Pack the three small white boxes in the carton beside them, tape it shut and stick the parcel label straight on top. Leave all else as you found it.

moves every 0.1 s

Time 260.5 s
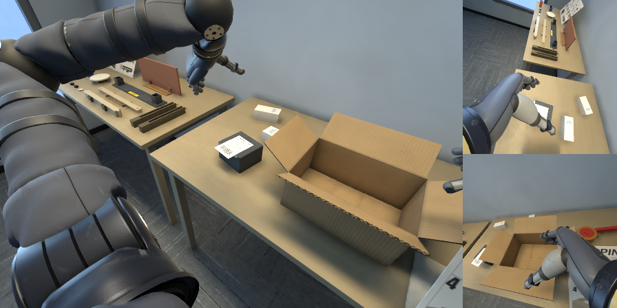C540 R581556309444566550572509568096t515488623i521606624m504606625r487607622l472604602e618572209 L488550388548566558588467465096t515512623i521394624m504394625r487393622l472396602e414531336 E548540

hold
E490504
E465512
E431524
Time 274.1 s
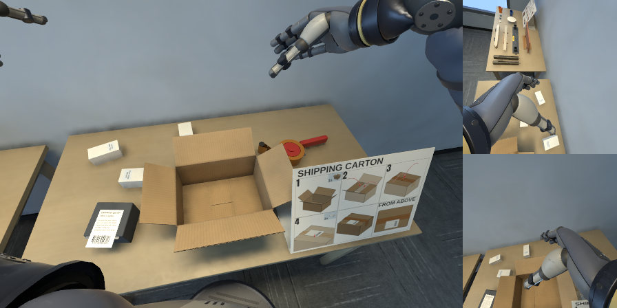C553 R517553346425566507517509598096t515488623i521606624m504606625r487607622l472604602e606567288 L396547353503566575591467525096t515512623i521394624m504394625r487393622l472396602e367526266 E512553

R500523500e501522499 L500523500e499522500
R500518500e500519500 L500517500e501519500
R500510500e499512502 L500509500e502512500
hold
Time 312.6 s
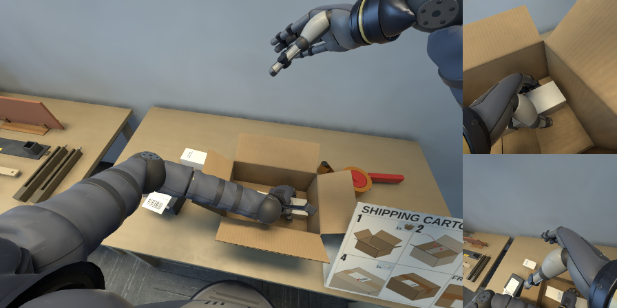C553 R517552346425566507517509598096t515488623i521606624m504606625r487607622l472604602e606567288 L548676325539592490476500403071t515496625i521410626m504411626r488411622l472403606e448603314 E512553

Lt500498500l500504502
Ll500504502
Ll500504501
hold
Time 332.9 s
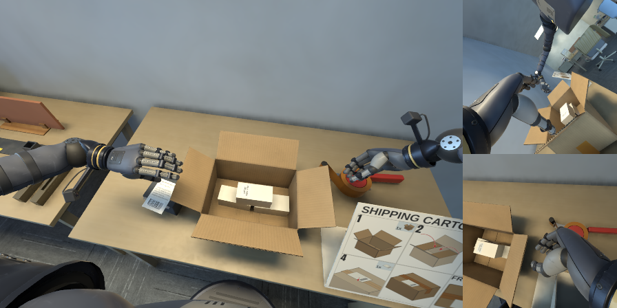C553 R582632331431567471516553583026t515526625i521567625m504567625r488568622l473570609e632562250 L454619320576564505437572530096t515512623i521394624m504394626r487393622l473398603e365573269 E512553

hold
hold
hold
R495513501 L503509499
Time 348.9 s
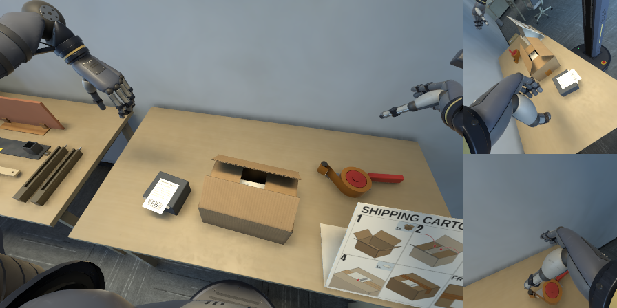C553 R598583352472573563581484556096t515487623i521604625m504606626r487607622l472605602e626588243 L414601364489599500406490533051t515486624i521421625m504420625r488419622l472418609e379554300 E512553

B500500499
B498500494
B496500487
B493500479
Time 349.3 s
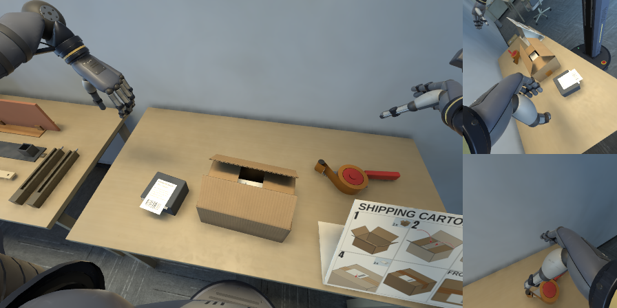C553 R598583352472573563581483556096t515487623i521604625m504606626r487607622l472605602e626588244 L414601364489599500406490533051t515486624i521421625m504420625r488419622l472418609e378554299 E512553

R501499498 L501499499 B491500472
B489500465
R501500498 B487501458
L501500500 B485501452
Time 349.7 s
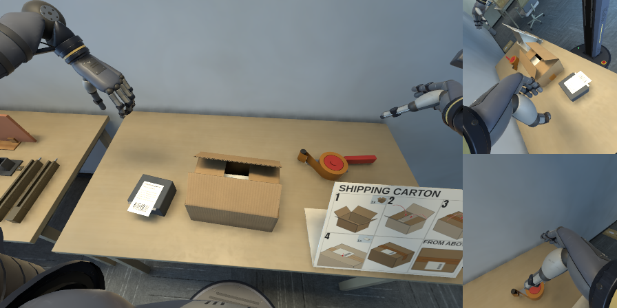C553 R598583351472573563581483556096t515487623i521604625m504606626r487607622l472605602e626588246 L414601364489599500406490533051t515486624i521421625m504420625r488419622l472418609e378554299 E512553

B483501446
B481501442
B479501436
R501499498 L500499499 B478501431
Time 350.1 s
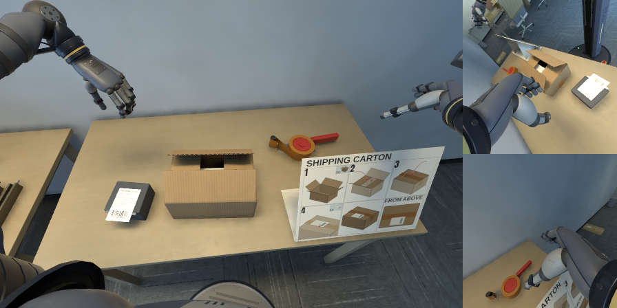C553 R598583351472573563581483556096t515487623i521604625m504606626r487607622l472605602e626588247 L414601364489599500406489533051t515486624i521421625m504420625r488419622l472418609e377554298 E512553

B477502426
L501499500 B475502423
B474502421
B474502420
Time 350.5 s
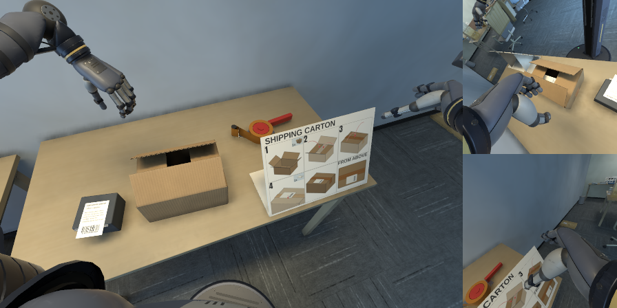C553 R598583351472573563581483556096t515487623i521605625m504606626r487607622l472605602e626588248 L414601364489599500406489533051t515486624i521421625m504420625r488419622l472418609e377554298 E512553

B474502417
B473502416
B473502415
B473502415
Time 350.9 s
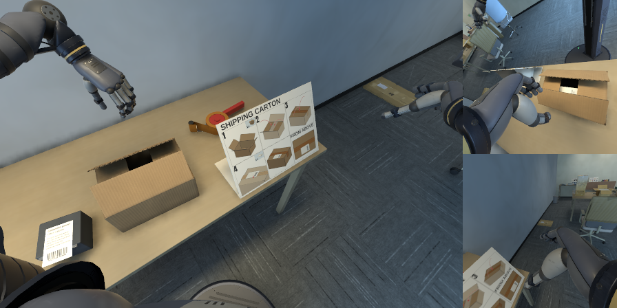C553 R598583351472573563581483556096t515487623i521605625m504606626r487607622l472605602e626588248 L414601364489599500406489533051t515486624i521421625m504420625r488419622l472418609e377554298 E512553

B473502416
B474502418
B475502420
B475502423
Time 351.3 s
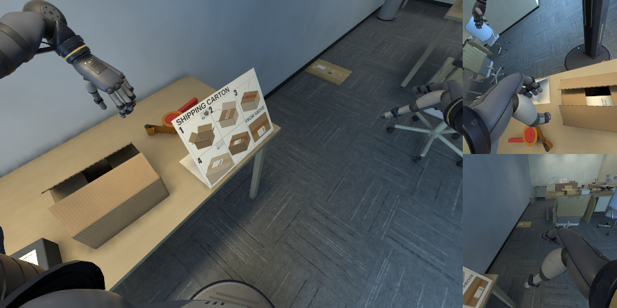C553 R598583351472573563581483556096t515487623i521605625m504606626r487607622l472605602e626588248 L414601364489599500406489533051t515486624i521421625m504420625r488419622l472418609e377554299 E512553

B476502427
B478502431
R499500500 B479502435
B481502440
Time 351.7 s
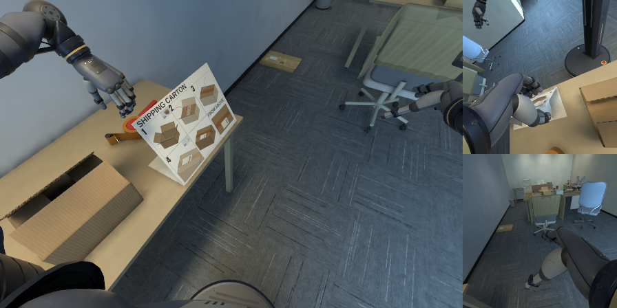C553 R598583351472573563581483556096t515487623i521605625m504606626r487607622l472605602e626588247 L414600364489599500406489533051t515486624i521421625m504420625r488419622l472418609e377554299 E512553

B483502446
L499501500 B484501452
R499500501 B486501458
L498500499 B489501464
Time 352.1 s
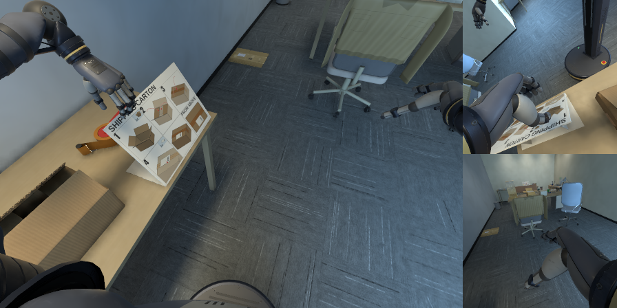C553 R598583352472573563581483556096t515487623i521605625m504606626r487607622l472605602e626588245 L414601364489599500406489533050t515486624i521421625m504420625r488419622l472418609e378554300 E512553

B491501470
R499500502 B493501477
B495501485
R499500501 L499500500 B498501492
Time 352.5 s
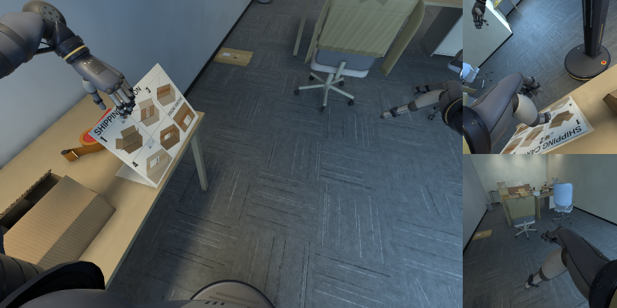C553 R598583352472573563581483556096t515487623i521605625m504606626r487607622l472605602e626588244 L414601364489599500406489533050t515486624i521421625m504420625r488419622l472418609e379554300 E512553

B502501498
B508501503
B516501507
B524501509
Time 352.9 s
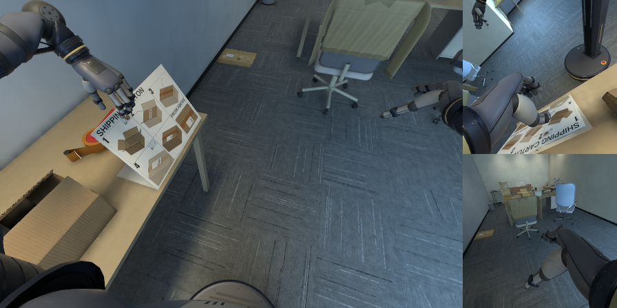C553 R598583352472572563581483556096t515487623i521605625m504606626r487607622l472605602e626588242 L414600364489599500406489533050t515486624i521421625m504420625r488419622l472418609e379554301 E512553

L500502503 B532501510
B539501513
B546501517
B552501520
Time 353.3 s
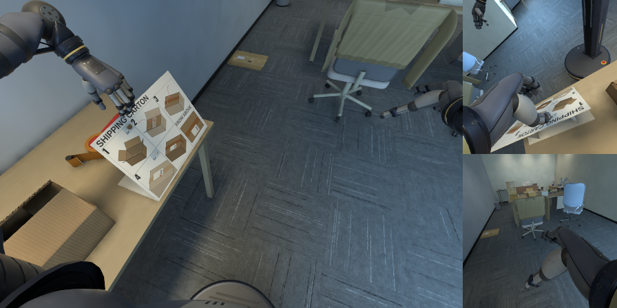C553 R598583352472573563581483556096t515487623i521605625m504606626r487607622l472605602e626588240 L414600364489599500406489533050t515486624i521421625m504420625r488419622l472418609e379554299 E512553

R499500502 L499501501 B557501523
B562501527
R499501502 B566501530
B569502532
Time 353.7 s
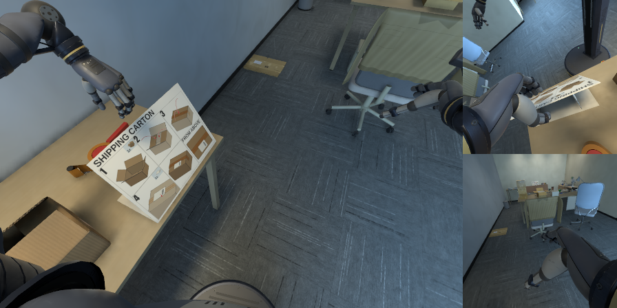C553 R597583352472573563581483556096t515487623i521605625m504606626r487607622l472605602e625588238 L413601364489599500406489533050t515486624i521421625m504420625r488419622l472418609e379554298 E512553

B570502533
L499500500 B571502533
B572502533
B572502535
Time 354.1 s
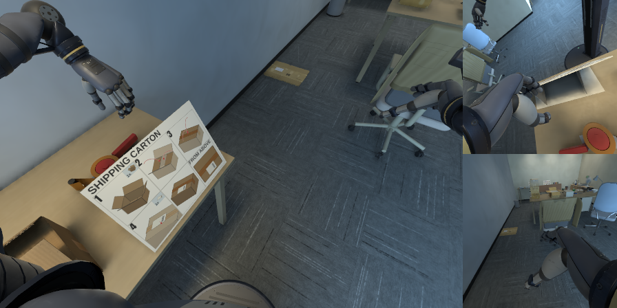C553 R597583352472573563581483556096t515487623i521605625m504606626r487607622l472605602e625589238 L413601364489599500406489533050t515486624i521421625m504420625r488419622l472418609e379554298 E512553

B570502534
B567501532
B563501530
B559501530
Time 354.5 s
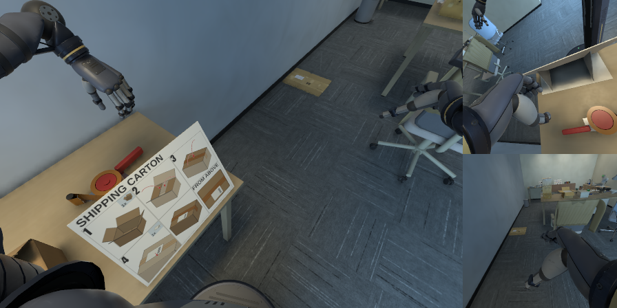C553 R597584352472573563581484556096t515487623i521605625m504606626r487607622l472605602e625588238 L413601363489599500406489533050t515486624i521421625m504420625r488419622l472418609e379554298 E512553

B554501529
B548501525
B542501521
B535500517
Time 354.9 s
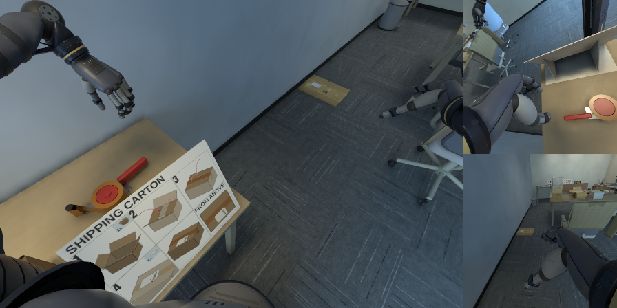C553 R598584352472573562581483556096t515487623i521605625m504606626r487607622l472605602e626588240 L413601363489599499406490533050t515486624i521421625m504420625r488419622l472418609e379554298 E512553

R501499497 L501499498 B527500513
B519500511
R500498496 B512500508
R499498497
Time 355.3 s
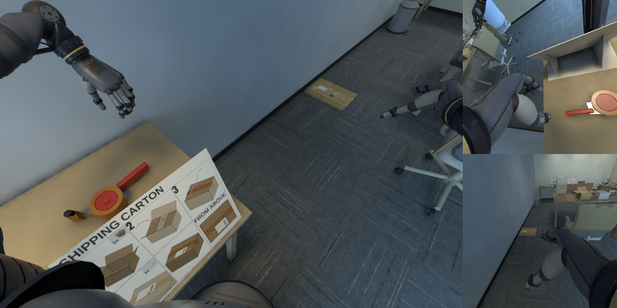C553 R598584352472573563581483556096t515487623i521605625m504606626r487607622l472605602e626588242 L414601363489599500406489533050t515486624i521421625m504420625r488419622l472418609e379554299 E512553

hold
hold
L500499499
hold
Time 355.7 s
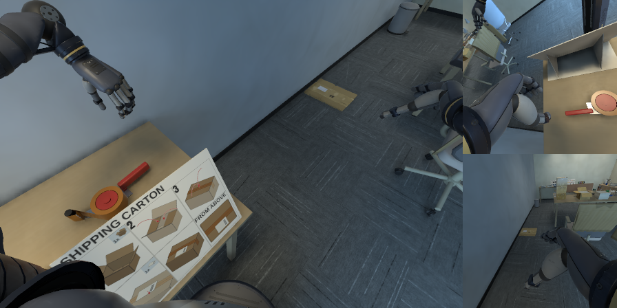C553 R598583352472573563581483556096t515487623i521605625m504606626r487607622l472605602e626588244 L414601364489599500406489533050t515486624i521421625m504420625r488419622l472418609e379554301 E512553

hold
hold
hold
hold
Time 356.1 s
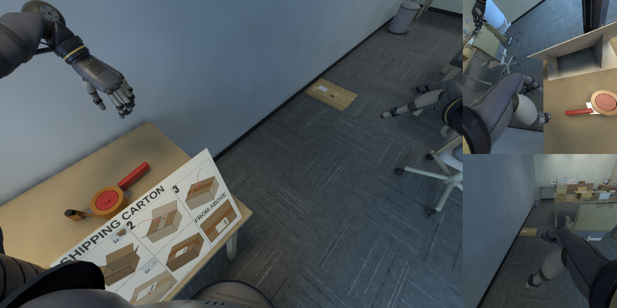C553 R598583352472573563581483556096t515487623i521605625m504606626r487607622l472605602e626588243 L414601364489599500406489533050t515486624i521421625m504420625r488419622l472418609e379554300 E512553

hold
R500501500 L500501500
R500507500e500507500 L500507500e500507500
R500515500e500515500 L500515500e500515500
R500521500e500520500 L500521500e500521500
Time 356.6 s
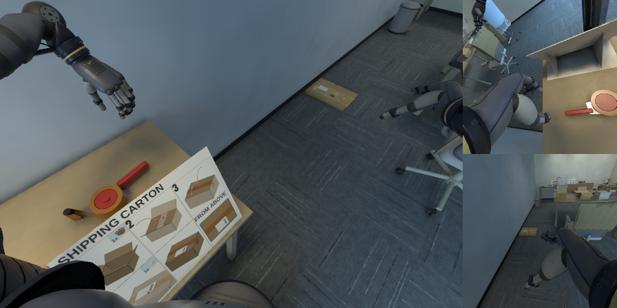C553 R598584352472573563581483556096t515487623i521605625m504606626r487607622l472605602e626589243 L414601364489599500406489533050t515486624i521421625m504420625r488419622l472418609e379554300 E512553

R500520500e500521500 L500520500e500521500
R500516500e500518501 L500516500e500517500
R500508500 L500507500e500509500
hold
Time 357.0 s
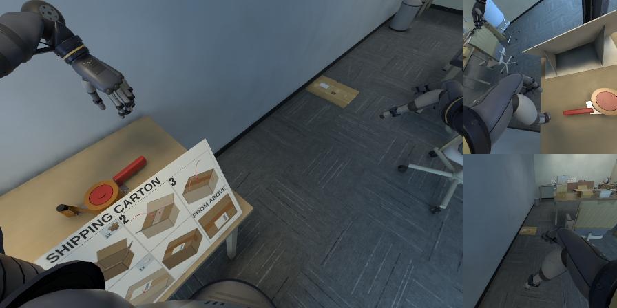C553 R598583352472573563581483556096t515487623i521605625m504606626r487607622l472605602e626588243 L413600364489599500406489533050t515486624i521421625m504420625r488419622l472418609e379554300 E512553

hold
hold
hold
R500500500 L496521499497503500500
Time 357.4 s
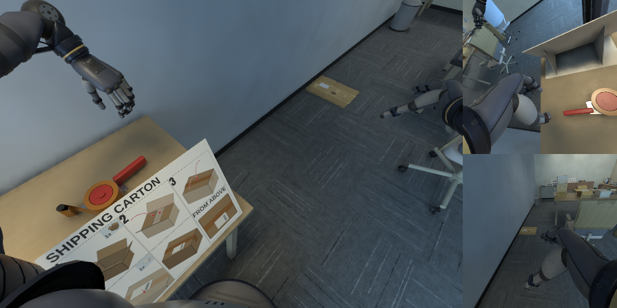C553 R598583352472573563581483556096t515487623i521605625m504606626r487607622l472605602e626588243 L413601364489599500406490533050t515486624i521421625m504420625r488419622l472418609e379554300 E512553

L492541497493507500500
L488550495492508500500
L487549494493508500500
L486547492494508501500
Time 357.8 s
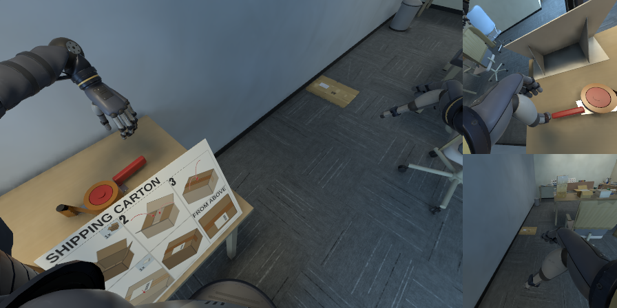C553 R598583352472573563581483556096t515487623i521605625m504606626r487607622l472605602e626588243 L408622361488599490411494545050t515486624i521421625m504420625r488419622l472418609e383561304 E512553

L485546489494508501500e510515507
L484545487494508501500e510515506
L483544486494508500500e511517506
L480543484494508500500e511518505
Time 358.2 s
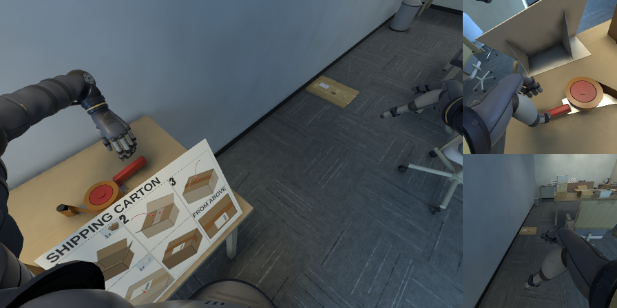C553 R598583352472573563581483556096t515487623i521605625m504606626r487607622l472605602e626588243 L401641355486597482417499556050t515486624i521421625m504420625r488419622l472418609e387568307 E512553

L480538484495508501500
L488523489497505501500
L496508496
hold
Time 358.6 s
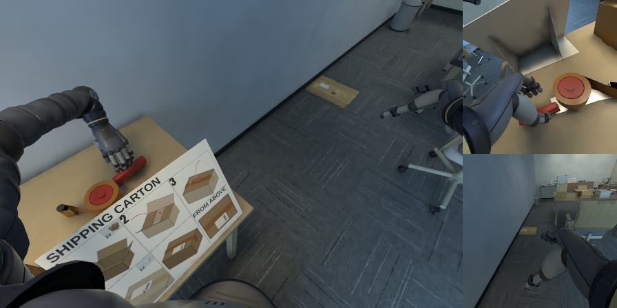C553 R598583352472573563581483556096t515487623i521605625m504606626r487607622l472605602e626588243 L397650351485597479420500561050t515486624i521421625m504420625r488419622l472418609e390573308 E512553

hold
hold
hold
L498514498
L497529496
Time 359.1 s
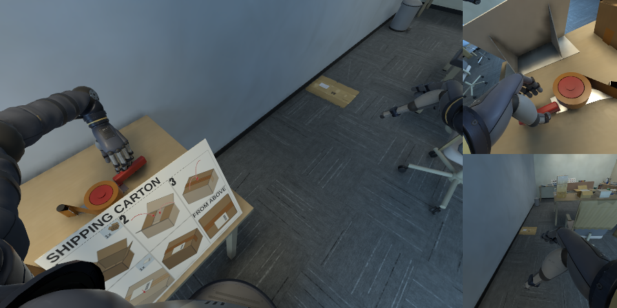C553 R598583352472573563581483556096t515487623i521605625m504606626r487607622l472605602e626588243 L396652351484597479420500561050t515486624i521421625m504420625r488419622l472418609e391575309 E512553

L498534497
L499531499t500496500i500504500m500504500r500504500l500504500
L500525499t500495500i500505500m500505500r500505500
L500519499i500505500m500505500r500505500l500504500
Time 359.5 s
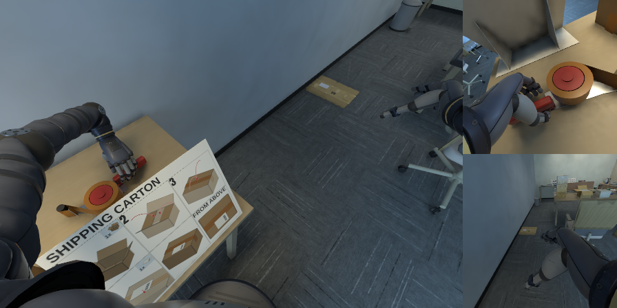C553 R598583352472573563581483556096t515487623i521605625m504606626r487607622l472605602e626588243 L396665350485597479420501560044t515483625i521424625m504424625r488423622l472421609e398583311 E512553

L500510500t500496500i500504500m500504500r500505500l500504500
Lt500492499i500505500m500502500r500503500
Lt500498500i500501500m500502500
Lt500493499i500505499m500503500r500506500l500506500
